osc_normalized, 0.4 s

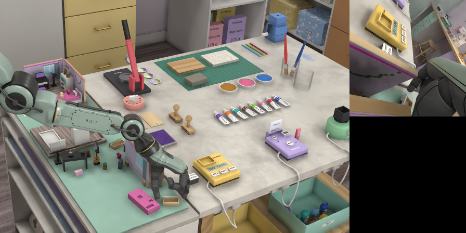R 748 -216 796, -5 -25 -97, 97 -24 1, 44, tips 20 13 149, 19 99 150, 8 53 90, -13 48 80. Camera 251 -1519 1951, 30 79 -53, 95 -32 5

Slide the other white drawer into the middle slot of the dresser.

[0.000, 0.004, -0.042, 0.000, 0.000, 0.000, 0.26, -0.001, 0.016, 0.000, 0.000, -0.010, 0.000, 0.000, 0.000, 0.000, 0.000, 0.000, 0.000]
